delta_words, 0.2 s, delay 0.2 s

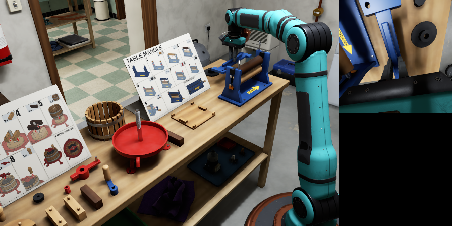R 310 659 1506, 0 100 0, -73 0 68, 14. Base. Camera 765, -2 55 84, 100 4 0

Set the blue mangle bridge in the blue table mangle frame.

R right 10 up 113 near 39 cw 1 close 14 B500500500
